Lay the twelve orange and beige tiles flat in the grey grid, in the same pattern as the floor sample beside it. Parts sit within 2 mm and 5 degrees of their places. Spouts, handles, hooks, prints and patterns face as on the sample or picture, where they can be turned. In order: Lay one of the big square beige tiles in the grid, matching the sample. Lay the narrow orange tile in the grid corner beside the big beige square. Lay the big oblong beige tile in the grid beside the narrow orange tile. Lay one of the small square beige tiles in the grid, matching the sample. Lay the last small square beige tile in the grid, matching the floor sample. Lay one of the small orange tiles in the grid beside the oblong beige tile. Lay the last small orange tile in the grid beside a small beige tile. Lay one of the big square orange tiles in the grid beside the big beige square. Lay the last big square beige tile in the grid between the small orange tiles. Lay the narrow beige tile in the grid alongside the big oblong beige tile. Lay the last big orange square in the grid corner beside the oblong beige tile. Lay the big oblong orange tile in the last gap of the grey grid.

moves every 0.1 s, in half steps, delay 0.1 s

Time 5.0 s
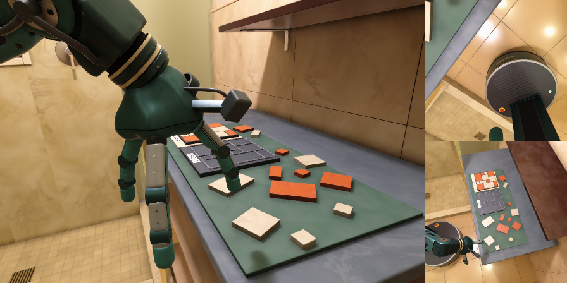C519 R489544320506600499414504449148t500416653i573542653m427542653e409493333

hold
R500498500494500500500t500506500i495497500m505497500
R502494501485500500500t500512500i490494500m510494500
R503490503477500501500t500511500i490494500m510494500
R505484504470500502500t500509500i491495500m509495500
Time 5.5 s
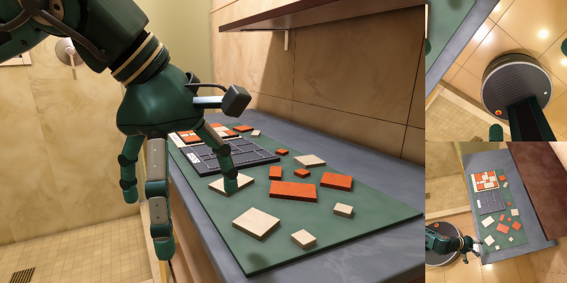C519 R490543320506600492414501449134t500425653i565538653m435538653e409493334

R507480504465498500500t500506500i491495500m509495500
R510478503465498500500t500505500i491495500m509495500
R512478501464500502500t500505500i491495500m509495500
R515476500464500502500t500507500i491495500m509495500
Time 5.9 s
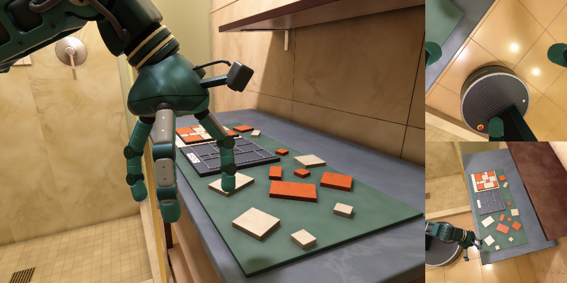C519 R491539319505595468415488450113t500433653i555532653m445532653e409493338

R516478501462500501500t500508500i491495500m509495500
R518480501463500499500t500508500i490494500m510494500
R518482501465500500500t500508500i490494500m510494500
R519484499464500502500t500508500i490494500m510494500
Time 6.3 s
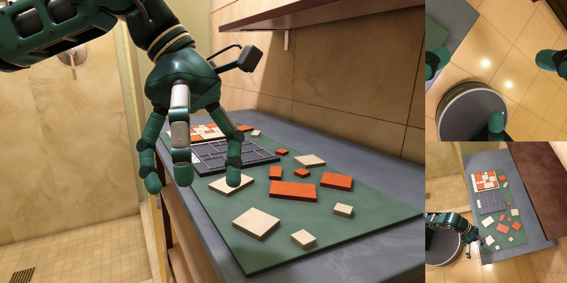C519 R495534319505583444415474455090t500442653i544525653m456525653e411492343

R523486499464498502500t500508500i491495500m509495500
R525488499465498500500t500508500i495497500m505497500
R521492498469500499500t500511500i497498500m503498500
R520494497475500499500t500501499i497498499m503498499
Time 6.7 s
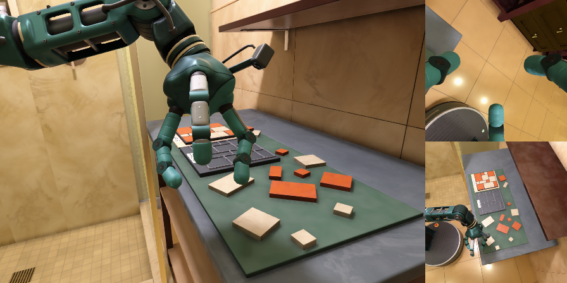C519 R499531318504566425415463462069t500452653i535520653m465520653e416490347

R513498498485500500500t500508498i487493496m513493496
R506500500494498500500t500503500i499500500m501500500
Rt500505501
R498500499500500500500t500503500i501501500m499501500
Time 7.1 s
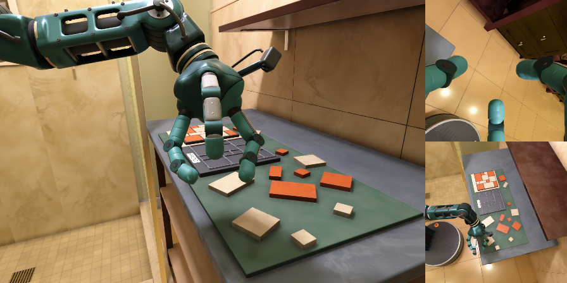C519 R502530318505559419415460466055t500459652i529517651m471517651e419489349

Rt500502500i503502500m497502500
Ri502501500m498501500
B500500504
B500500515
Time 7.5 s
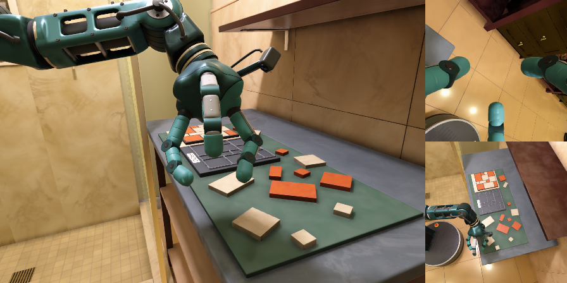C519 R502530318505559419415460466059t500461652i533519652m467519652e419489349

B500500530
R501500503 B500500546
R501500504 B500500558
B500500567
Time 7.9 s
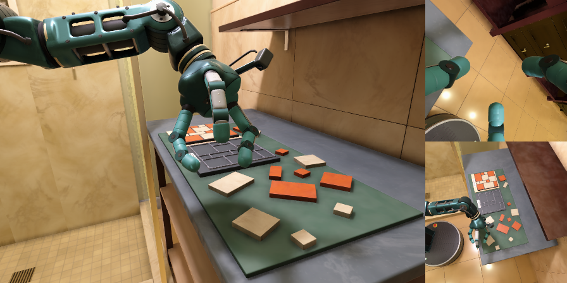C519 R504530331512559420419460458060t500461652i533519652m467519652e418489353

R498500504 B500500573
B500500576
B500500575
B500500571
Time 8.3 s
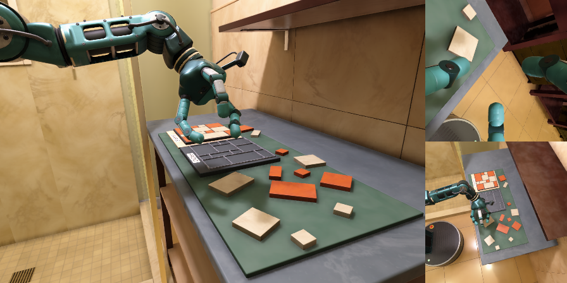C519 R503530362529559424429460442060t500461652i533519652m467519652e415489365

B500500564
B500500555
R501500498 B500500542
B500500528
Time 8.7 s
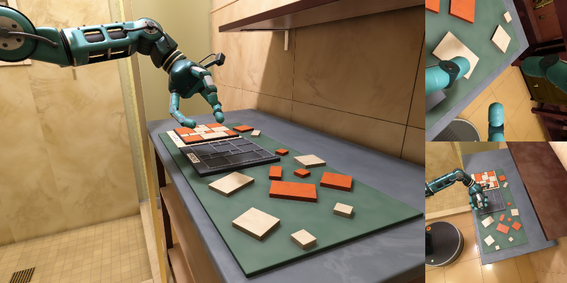C519 R497530388542559431441460430060t500461652i533519652m467519652e410489375

B501500513
R501500496 B508500503
B522500498
B539500499
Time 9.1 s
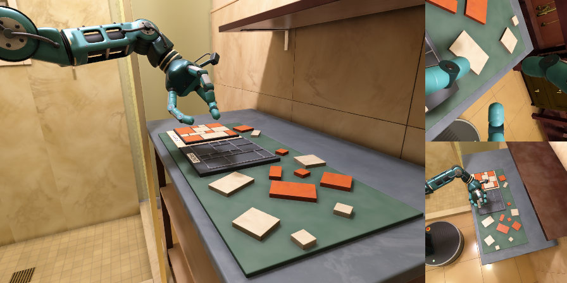C519 R497530393545559432443460428060t500461652i533519652m467519652e409489378

B550500499
B554500500
B550500500
B539500501
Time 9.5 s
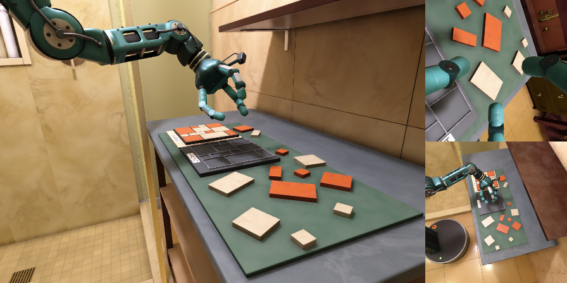C519 R516531403544559432443459428060t500461652i533519652m467519652e426489387

B522500500
hold
hold
hold
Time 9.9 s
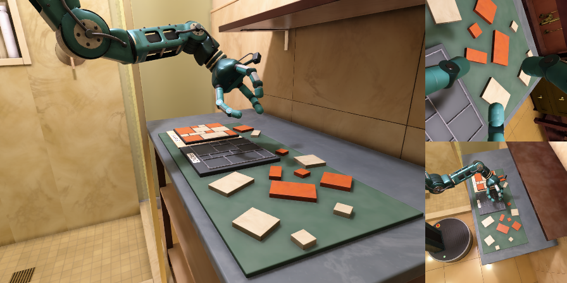C519 R523531406544559432443459428060t500461652i533519652m467519652e436489392

hold
hold
hold
hold
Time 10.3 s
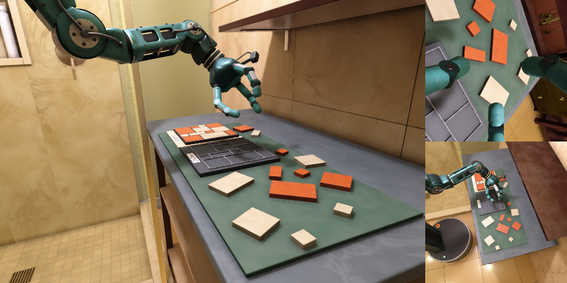C519 R523530406544559432443460428060t500461652i533519652m467519652e435489392

hold
hold
hold
R500502489500498500500
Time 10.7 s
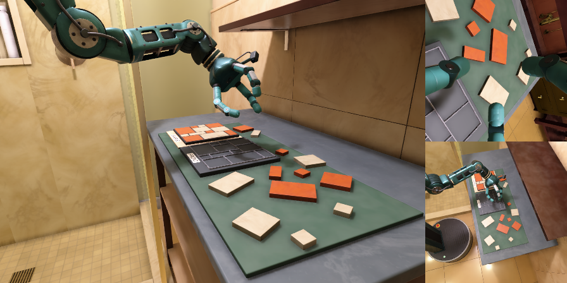C519 R522530406544559432443460428060t500461652i533519652m467519652e435489392

R499506473500496500500
R495510452500494500500
R493512435500494500500
R491518418500492500500
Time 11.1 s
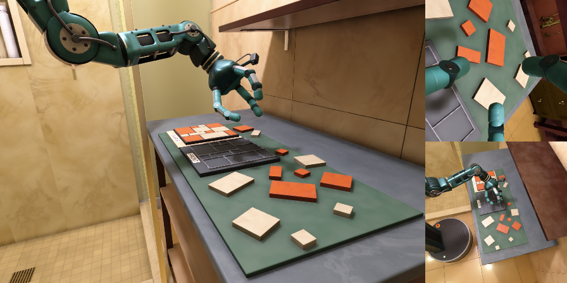C519 R522532399546559434446460426060t500461652i533519652m467519652e432491388

R492522411500492500500
R491528406500492500500
R492530408500492500500
R491532406501492501500
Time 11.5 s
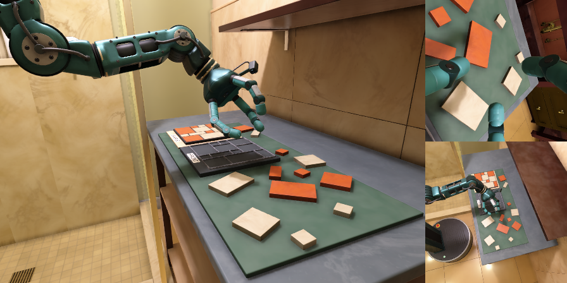C519 R520537381550559437450460423060t500461652i533519652m467519652e424496377

R492530408500492500500
R492532408500492500500
R492534408500494500500
R491536409500494500500
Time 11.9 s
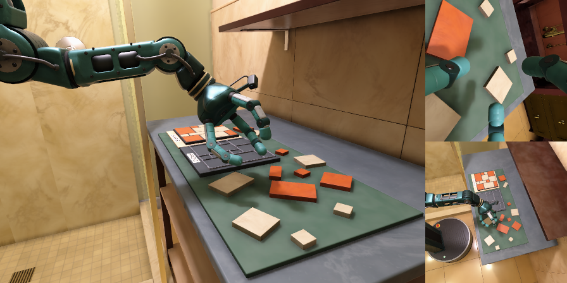C519 R519543362553560440455460420060t500461652i533519652m467519652e416498370

R491536412499492501500
R492536422499492501500
R495532433500492500500
R495528455500494500500
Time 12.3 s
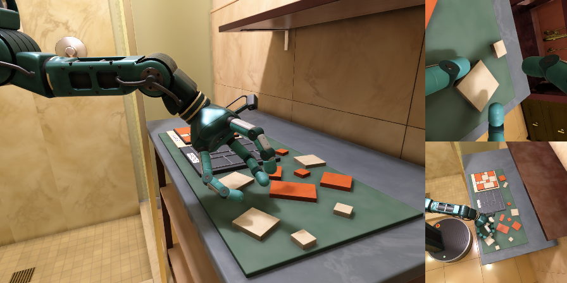C519 R517551344556560443459460418060t500461652i533519652m467519652e413498367

R496522473500496500500
R500512489
hold
hold
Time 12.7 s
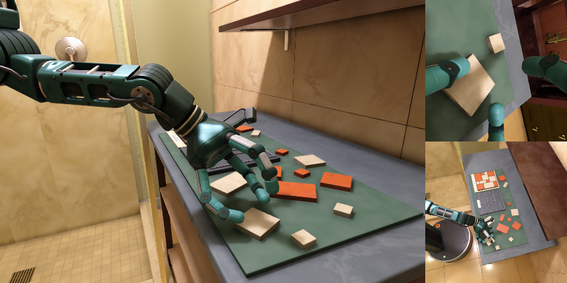C519 R517555339557560444461461417060t500461652i533519652m467519652e413498366

hold
R500516500499498501500
R501530501
R500526500
hold
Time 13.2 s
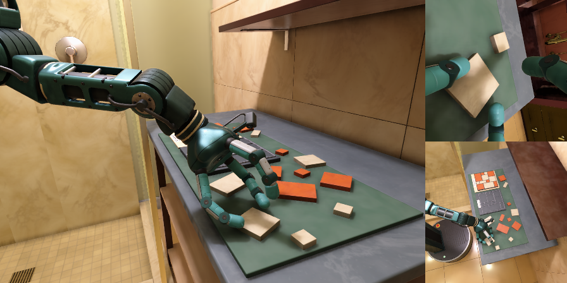C519 R517558339557560444462460417060t500461652i533519652m467519652e414498366

hold
R499500501
Rt500503500i498499500m502499500
Rt500508500i493496500m507496500
Rt500503500i499499500m502499500
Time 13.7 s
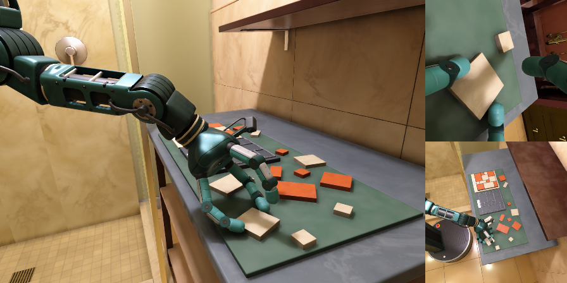C519 R517559339557560445462460417060t500462652i533519652m467519652e414498366

Rt500508498i491495497m510494497
Rt500515495i483490493m519489493
Rt500518494i478487491m524486490
Ri484491493
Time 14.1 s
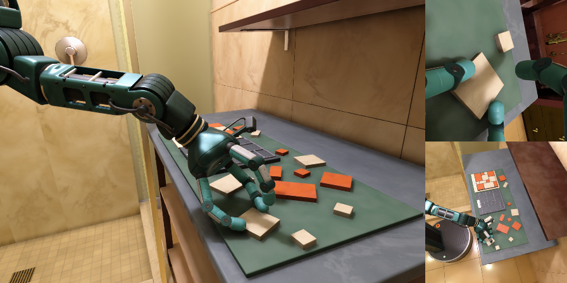C519 R517559339557560445462460417047t500467652i524514650m470517652e414498366

Rt500517494i493496497
Ri499499500
R500496500
R501488501500498500500
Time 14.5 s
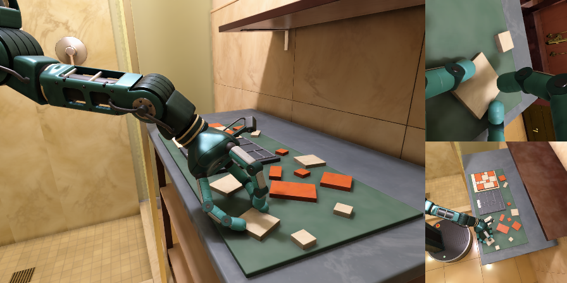C519 R517559339557560445462460417035t500467652i509505644m470517652e414498366

R503476506500490500500
R501468516500482500500
R502464537500476500500
R503466558500470500500
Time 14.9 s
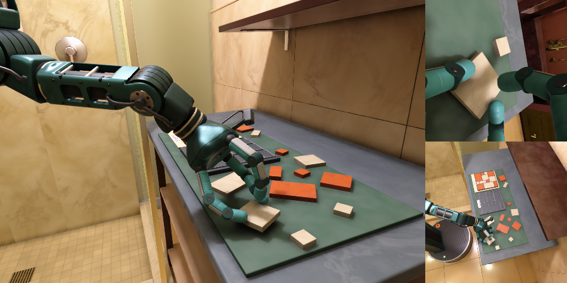C519 R517555341561560449468460414036t500467652i509505644m470517652e413498366

R505472578500466500500
R506480591500464500500
R508486598500466500500
R509492599500466500500
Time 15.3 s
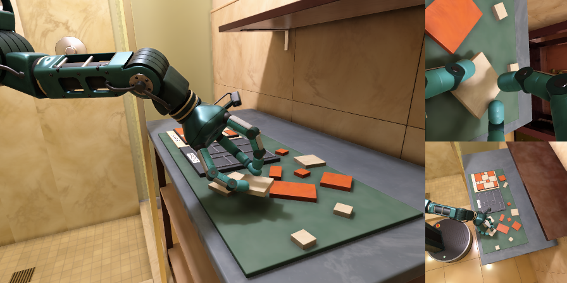C519 R518549356571560464488460409036t500467652i509505644m470517652e410498367

R509496599500466500500
R508498598500464500500
R508498598503464500500
R509500599503464500500
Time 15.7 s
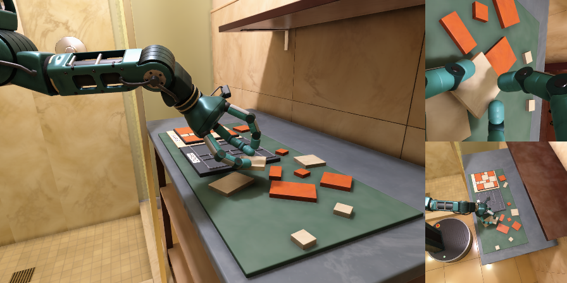C519 R520548378578560482511459409036t500467652i509505644m470517652e412498368

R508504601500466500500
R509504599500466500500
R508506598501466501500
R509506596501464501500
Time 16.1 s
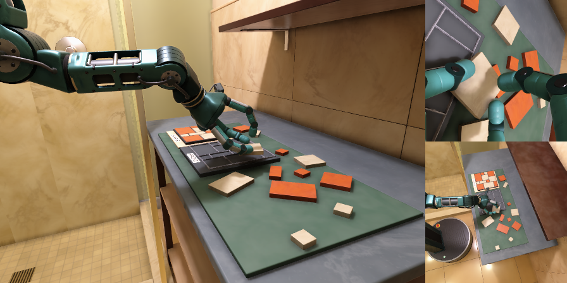C519 R522548399580560502532459415036t500467652i509505644m470517652e417497370

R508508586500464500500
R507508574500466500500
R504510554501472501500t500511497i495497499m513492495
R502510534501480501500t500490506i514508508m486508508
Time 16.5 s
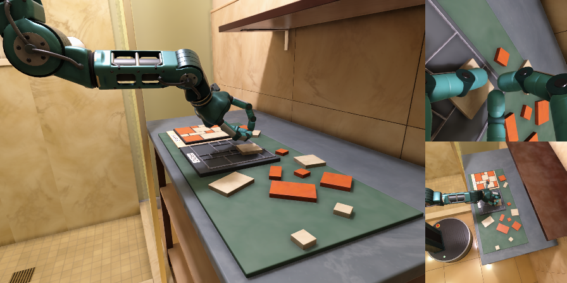C519 R523550418577560521553459425010t500483647i509505644m490506644e426495374

R501508516500490500500
hold
hold
R499498493500504500500m498501501
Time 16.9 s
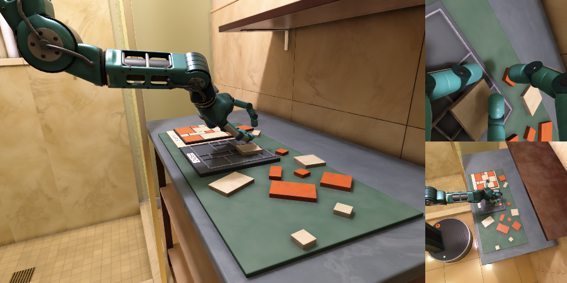C519 R524551423574560528559460430034t500474652i521512652m479512651e430494375

R498496486501508499500t500494500i506503501m494503501
R496496473501512499500t500489500i510506501m490506501
R497496465500514497500t500489500i510506500m490506500
R497500467500512497500
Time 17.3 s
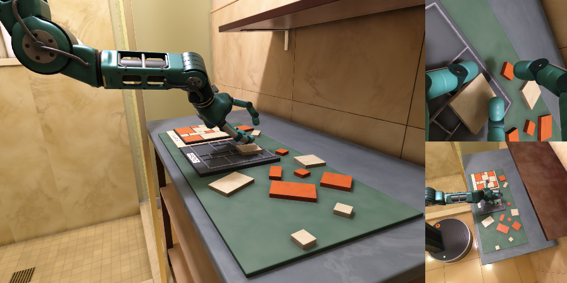C519 R523551420576560525556460427046t500468653i527515653m473516653e428495374

R496504479500508500500
R499502490500504500500
R500502497
hold
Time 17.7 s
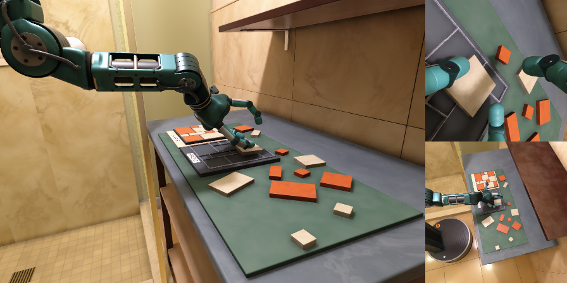C519 R523551415578559520551460424061t500461653i534519652m466520652e425496373

hold
R501516501
R501528501
R501522501
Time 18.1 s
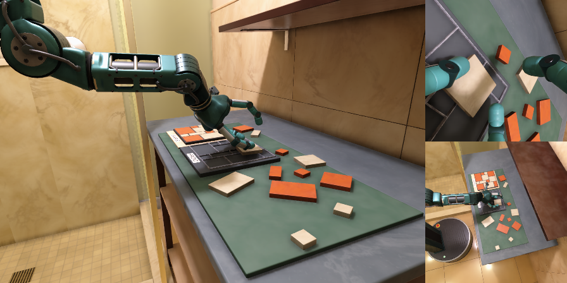C519 R523552415578559520550459424062t500461653i534519652m466520652e425496373

hold
hold
hold
Rt500506500i495497500m505497500
Rt500512500i490494500m509495500
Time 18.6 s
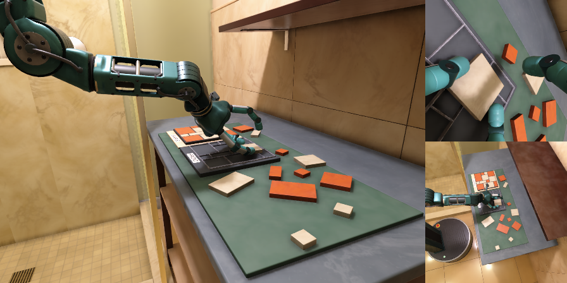C519 R523555415578559520551459424062t500461653i534519652m466520652e426495373

Rm510494500
Rt500506498i495497498m507496498
R500504500t500511496i488493495m516491495
Rt500518493i482489491m524486490
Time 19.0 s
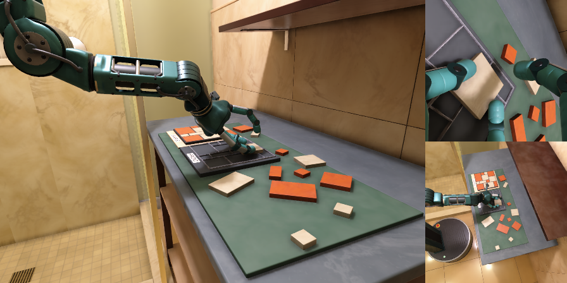C519 R523555415578559520550459424047t500468653i525514652m470518653e426495373

Rt500520493i482490492m525486489
Ri489494495
R500500500i497498499
R500496500
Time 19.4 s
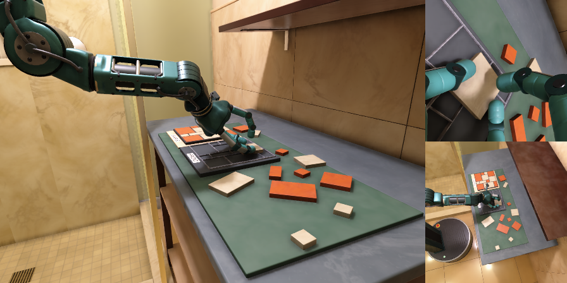C519 R523555415578559520550459424034t500468653i507504644m470517653e426495373

R500488500
R500476500500498500500
R500464506500494500500
R501452513501492499500
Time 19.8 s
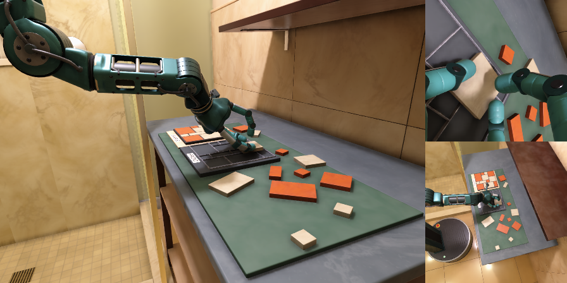C519 R523553415578559521551459424033t500468653i507504644m470517653e425496373

R504466524501490499500
R505500534500490500500
R505526534500490500500
R502528523
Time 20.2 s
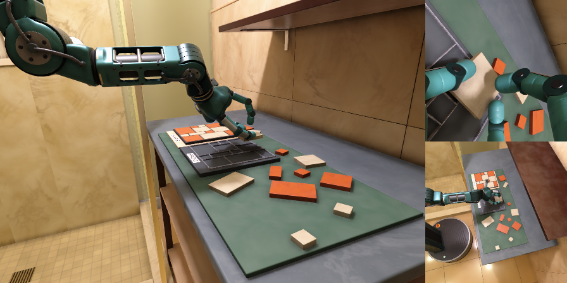C519 R524547420576559526556460428033t500468653i507504644m470517653e427495374

R501520510501496499500
hold
hold
hold
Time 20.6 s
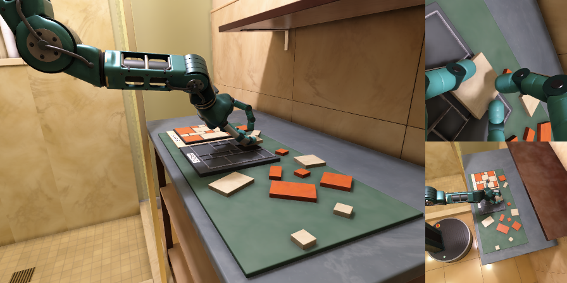C519 R524551423576558529558459429033t500468653i507504644m470517653e429494375

hold
R497506500497500506500
R497512500497502508500
R499516501497502506500
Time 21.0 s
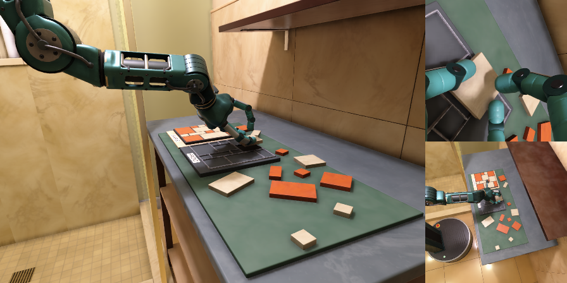C519 R524552423575559528558460430033t500468653i507504644m470517653e430494375

R500516500
R500512500
R501508499
R500506500
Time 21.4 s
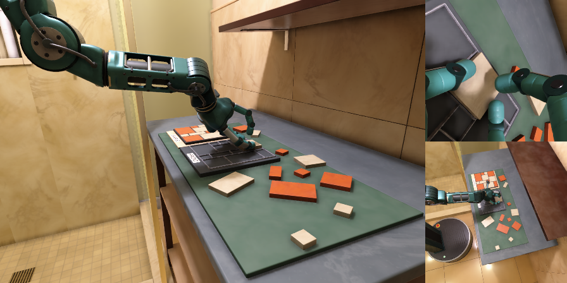C519 R524555423574562527559460430033t500468653i507504644m470517653e431494376

hold
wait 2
Rt500517493i503502501m522487490
Rt500508497i512507505m512493495
Rt500497499i523513508m501500499
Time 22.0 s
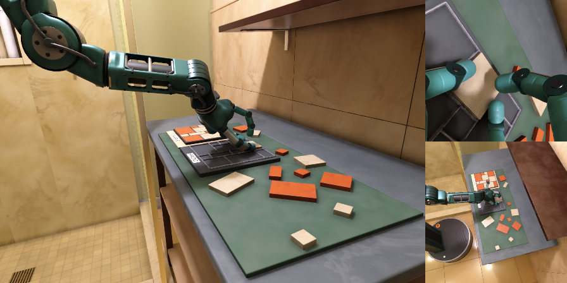C519 R524556423574562527559460430034t500468653i507504644m470517653e431493376

Rt500493500i524514507m496502500
Rt500493500m495503500
Rt500493500
Rt500497500m498501500
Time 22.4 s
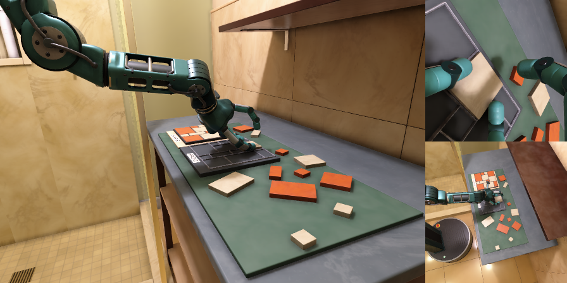C519 R524556423574562527559460429057t500462652i531518652m468519653e431493376

Rt500500501
Rt500501500
hold
R500496500t500501500
R500492500
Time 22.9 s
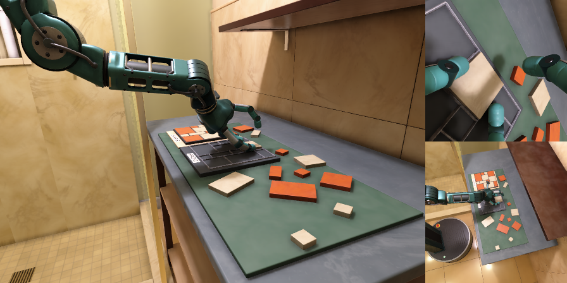C519 R524556423574562527559460430062t500460652i534519652m466520653e431493376

R500486497500504500500
R502478493500512500500
R506476478500520500500
R512478455501528499500
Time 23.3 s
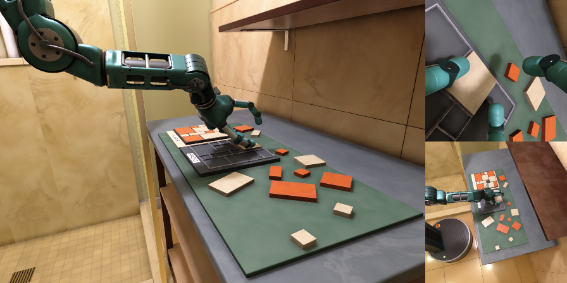C519 R524552422575562523555460426062t500461653i534519652m466520653e430494376

R520486431500532497500
R525494416500534497500
R526502409500534497500
R528510407500534497500
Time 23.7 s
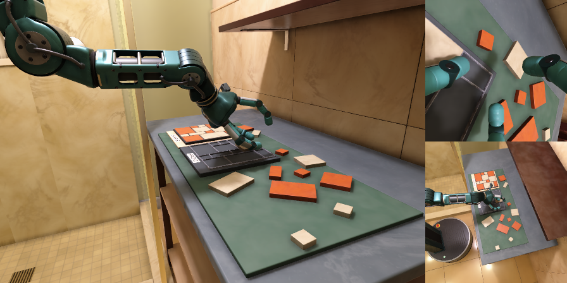C519 R528550406579561506536460416062t500461653i534519652m466520653e426495373

R526514414499534499500
R523518423499534499500
R517518442500532497500
R509518463500524497500
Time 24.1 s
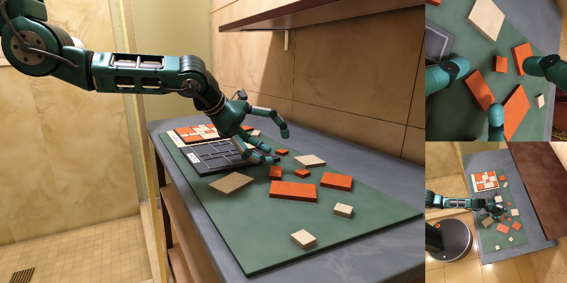C519 R534553389579560486515460410062t500461653i534519652m466520653e427495371

R505514482499514499500
hold
R500502500500502500500
hold
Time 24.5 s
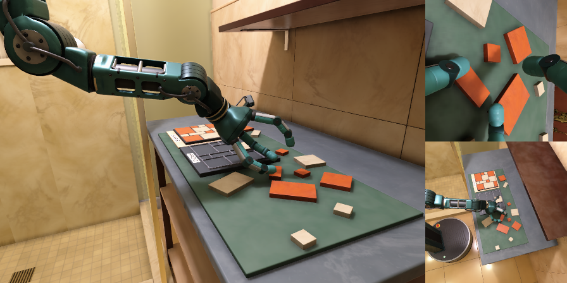C519 R535555385578559479506459409062t500461653i534519652m466520653e428495371

hold
R501516499
R501528499
R501522499500502500500
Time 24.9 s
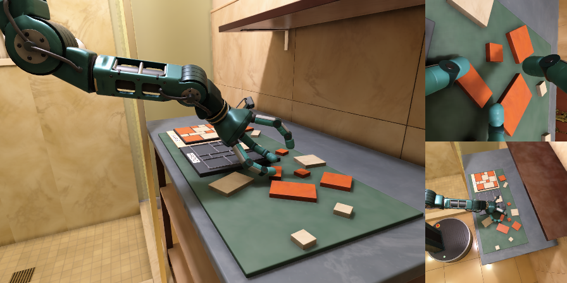C519 R535557385578559479506460409062t500461653i534519652m466520653e429495371

hold
hold
hold
Rt500506500i495497500m505497500
Rt500512500i491495500m510494500
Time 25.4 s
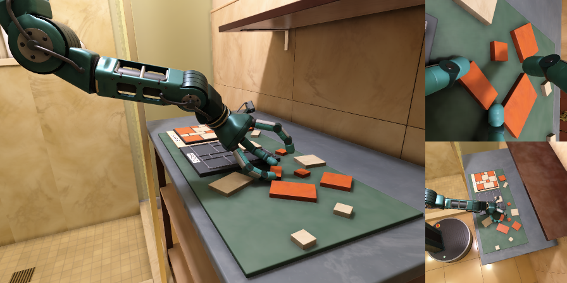C519 R535559385578559478505460409061t500461653i534519652m466520653e430494372

Rt500504499i495497499m505497499
Rt500512496i487492496m516491495
Rt500518493i479488491m525486489
Rt500520493i480488491m525486489
